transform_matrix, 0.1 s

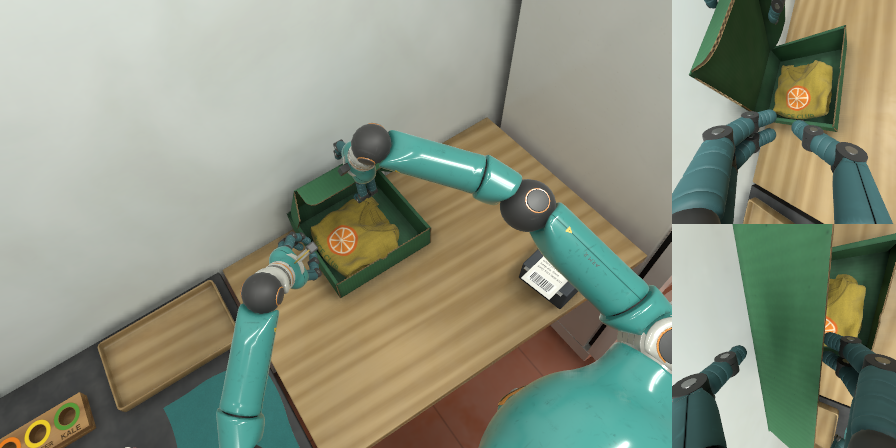R 718 -7 283, 49 -1 -87, -87 3 -49, 84, tips 0 -51 146, 12 50 146, -12 50 147. L 634 166 239, 51 -55 -66, -84 -13 -53, 16, tips 0 17 145, 12 -16 147, -12 -16 146. Base. Camera 53 297 1189, 52 -19 -83, -53 -83 -15
right matrix: -0.027 -0.869 0.494 0.718 -1.000 0.028 -0.006 -0.007 -0.008 -0.494 -0.869 0.283; gripper: 0.084; thumb: 0.000 -0.051 0.146; index: 0.012 0.050 0.146; middle: -0.012 0.050 0.147
left matrix: -0.202 -0.837 0.508 0.634 -0.826 -0.133 -0.547 0.166 0.526 -0.531 -0.665 0.239; gripper: 0.016; thumb: 0.000 0.017 0.145; index: 0.012 -0.016 0.147; middle: -0.012 -0.016 0.146
base: 0.000 0.000 0.000

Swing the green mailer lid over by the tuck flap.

right matrix: -0.027 -0.869 0.494 0.715 -1.000 0.028 -0.006 -0.006 -0.008 -0.494 -0.870 0.281; gripper: 0.085; index: 0.012 0.051 0.146; middle: -0.012 0.051 0.147
left gripper: 0.017
